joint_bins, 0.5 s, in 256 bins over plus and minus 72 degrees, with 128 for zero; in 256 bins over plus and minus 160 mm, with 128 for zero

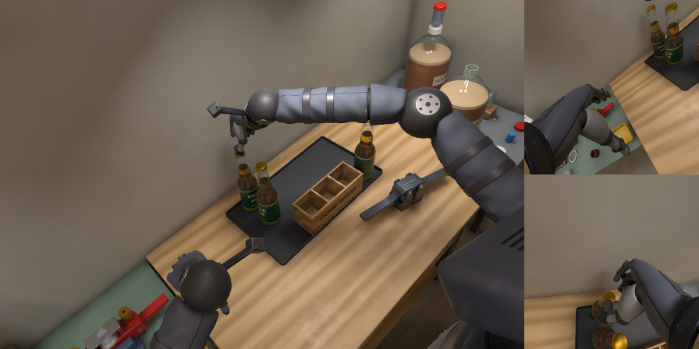R joints 112 8 -115 54 89 -57 83, 753 -30 277, 15 31 -94, 91 -42 0, 25, tips 17 19 106, 16 75 107, 6 44 74, -10 40 66, -21 39 59. L joints 77 60 -52 128 67 -98 59, 471 234 258, 0 0 -100, -100 0 0, 96, tips 15 12 123, 21 -106 124, 4 -106 125, -13 -107 122, -28 -104 102. Torso joints 586. Camera 89 279 944, 59 -33 -74, -60 -79 -13

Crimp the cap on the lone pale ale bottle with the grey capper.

128 128 129 127 128 127 127 68 128 128 128 128 128 128 128 128 128 128 128 128 128 128 128 128 128 128 128 128 128 128 255 128 128 128 128 128 128 128 128 128 128 128 128 128 128 128 128
